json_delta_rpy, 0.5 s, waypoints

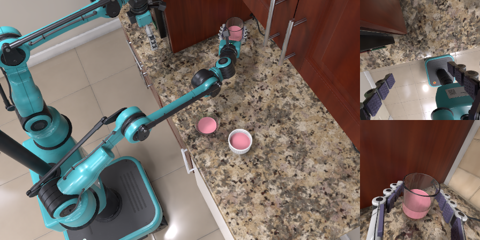R 918 201 1002, 59 76 -27, 79 -61 0, 77. L 555 236 1138, 0 0 -100, 0 -100 0, 116. Camera 396 -643 2202, 10 42 -90, 90 -43 -10

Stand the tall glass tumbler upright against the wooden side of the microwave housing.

{"right": {"position": {"x": 1.9, "y": 23.4, "z": -9.1}, "rotation": {"roll": 0.3, "pitch": -0.2, "yaw": -0.4}, "grip": 0.56}, "left": {"position": {"x": -0.4, "y": -0.1, "z": 0.2}}}
